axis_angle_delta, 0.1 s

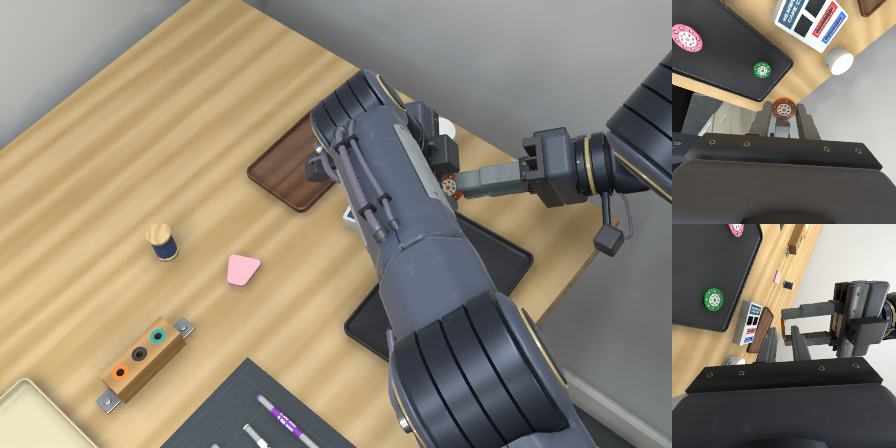R 505 -193 136, 82 47 -32, 11 41 90, 20. L 528 -177 137, -15 -44 -89, 56 -78 29, 35. Camera 240 301 922, 39 -39 -84, -80 -59 -9

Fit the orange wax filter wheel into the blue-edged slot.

right position: 0.2 0.2 -0.1; rotation: -0.68 -0.69 -0.25 0.1
left position: 0.0 0.0 0.0; gripper: 0.0
